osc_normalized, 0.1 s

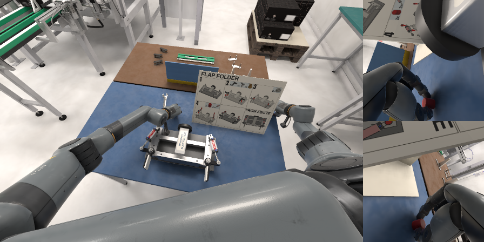R 504 -669 20, 18 -33 -93, 95 30 8, 4, tips 16 31 123, 25 60 125, 6 44 70, -13 40 62. L 619 -71 20, 49 8 -87, -34 93 -11, 4, tips 15 -31 124, 25 -60 125, 6 -44 70, -13 -40 62. Base. Head -12 58. Camera 118 -15 745, 52 -11 -85, -21 -98 0

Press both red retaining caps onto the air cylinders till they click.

[0.000, 0.000, 0.000, 0.000, 0.000, 0.000, 1.00, 0.000, 0.000, 0.000, 0.000, 0.000, 0.000, 0.000, 0.000, 0.000, 0.000, 0.000, 0.000, 0.000, 0.000, 0.000, 0.000, 0.000, 0.000, 1.00, 0.000, 0.000, 0.000, 0.000, 0.000, 0.000, 0.000, 0.000, 0.000, 0.000, 0.000, 0.000, 0.000, 0.000, 0.000, 0.000, 0.000]
